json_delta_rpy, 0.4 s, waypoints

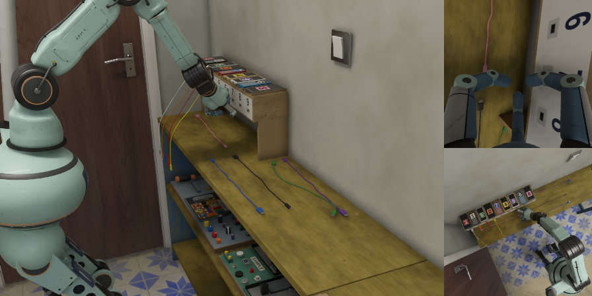R 612 97 906, 59 39 -71, 80 -43 43, 26, tips 0 -21 133, 19 11 133, -18 10 133. Base. Camera -126 -1476 1460, 38 85 -37, 90 -43 -5

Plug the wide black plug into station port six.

{"arm": {"position": {"x": -14.9, "y": -98.9, "z": -81.6}, "rotation": {"roll": -4.6, "pitch": 10.4, "yaw": 24.4}, "thumb": {"thumb_x": 0.0, "thumb_y": 0.1, "thumb_z": 0.0}, "index": {"index_x": -0.1, "index_y": -0.1, "index_z": 0.1}, "middle": {"middle_x": 0.1, "middle_y": 0.0, "middle_z": 0.1}}, "base": {"forward": 0.0, "left": 0.1, "turn_left": 0.0}}
